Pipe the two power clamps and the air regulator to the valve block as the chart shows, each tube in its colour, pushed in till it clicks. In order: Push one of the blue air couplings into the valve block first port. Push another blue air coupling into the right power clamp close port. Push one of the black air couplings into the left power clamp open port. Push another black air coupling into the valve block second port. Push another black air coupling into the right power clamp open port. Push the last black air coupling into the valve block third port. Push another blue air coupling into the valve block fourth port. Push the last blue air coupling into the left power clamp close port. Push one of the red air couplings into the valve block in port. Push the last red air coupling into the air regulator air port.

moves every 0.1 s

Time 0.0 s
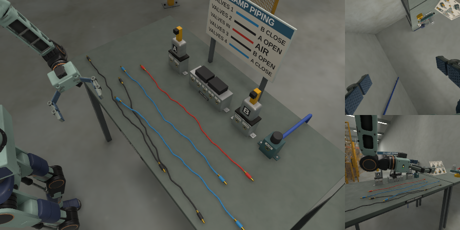C554 R423678387551511415585480549138e359592418

hold
B503498502
B512494507
B524488513
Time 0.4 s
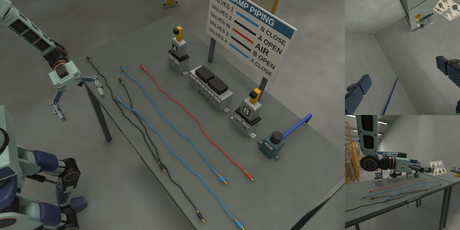C554 R425678388553511416584479550138e361592418

B535481520
B544477525
B550474528
B553472530
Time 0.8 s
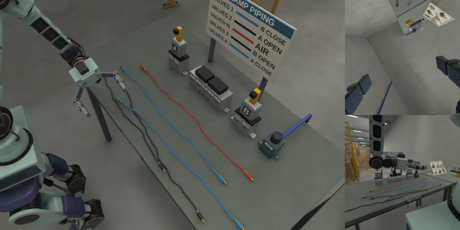C554 R446678394559511420580480556138e378592419

B554472531
B554473531
B550475529
B541479524
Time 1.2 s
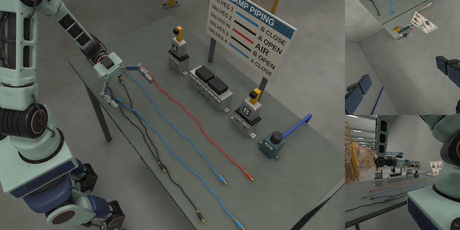C554 R468679404566511426575480563138e398592422

B532483519
B523488513
B511494506
hold
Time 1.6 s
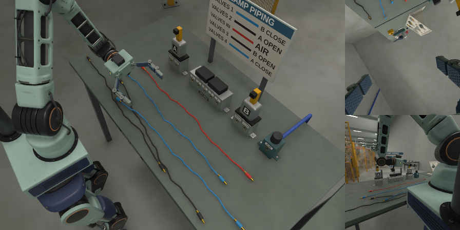C554 R476678407568511428573480566138e408592424

hold
hold
hold
hold
hold
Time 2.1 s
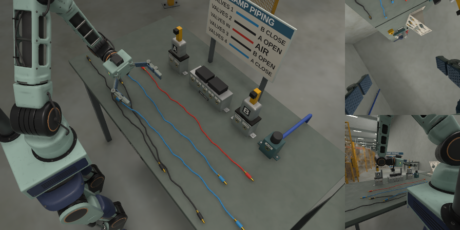C554 R475678407568511428573480566138e407592424

R500501500503500503460
R499502500505499505460
R499503500506499505460
R499503501506499506460
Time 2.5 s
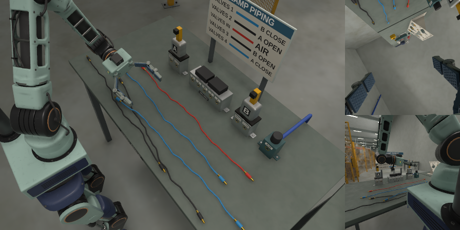C554 R475679407568519430573480565122e407588419

R499503502506499506460
R499503501506499505460
R499503502506498506460
R499503502505498506460
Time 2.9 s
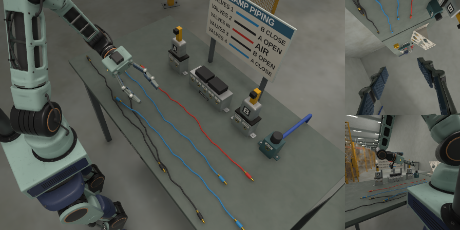C554 R475680408567532433574480565064e407584412

R499504502505499505466
R499504502505499505500
R498504502504499505500
R498504502504499505500
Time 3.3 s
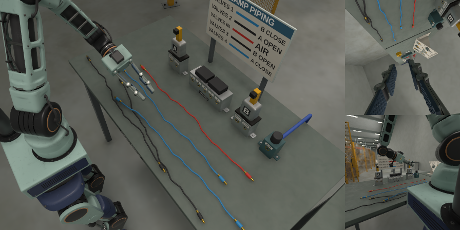C554 R474682409566541437574481565030e407581407

R499505503505499505500
R499505503505499505500
R498506503504500505500
R498507504504500505500
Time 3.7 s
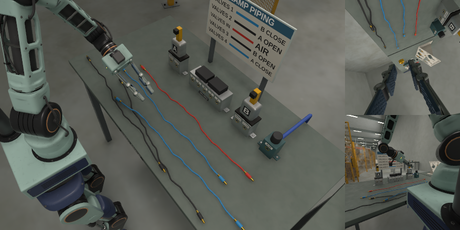C554 R473685410563550441575482564030e407579403

R498508505504499505500
R498508505504499505500
R497508505504499506500
R496509506504499506500
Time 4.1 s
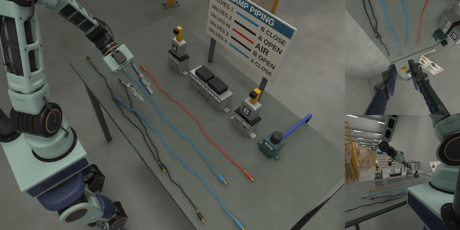C554 R472688412559559445575485564030e408578401

R496510507504499505500
R496511508505500506500
R496512509505500506500
R496513509505499506500
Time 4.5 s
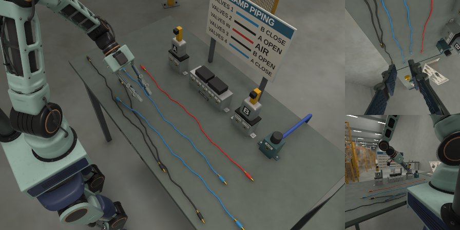C554 R471693416554567450576487564030e409578400

R494514510505499506500
R494514511506499507500
R493514512506499507500
R493514512506499507500
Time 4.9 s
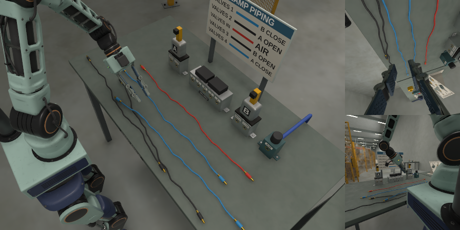C554 R468699421548576456576489564030e410578400

R493515513506499507500
R492515514507499508500
R492515514507499508500
R492515513507499508500
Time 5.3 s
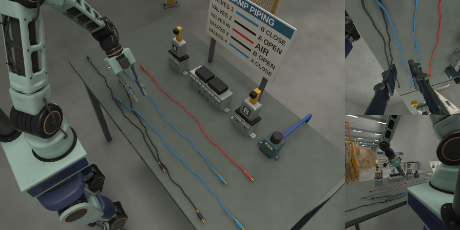C554 R465706427539585465576491564030e412579401

R491515513507499508500
R491515514507499509500
R491514514507499509500
R492514513508499509500
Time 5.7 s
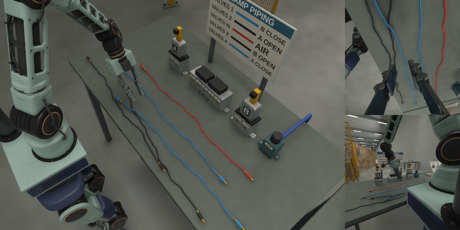C554 R461712433529592474577494564030e415580401

R492514512508499509500
R491513511507499509500
R491512511507499509500
R491512510507499509500
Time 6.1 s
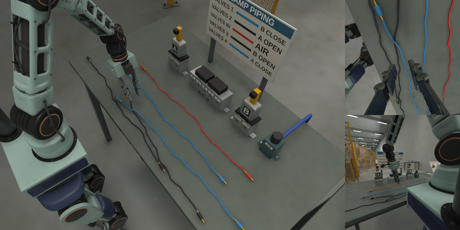C554 R457718438516598485576497565030e419580401

R492512508507499509500
R492512508508499509500
R492511507508499509500
R492510506507499509500
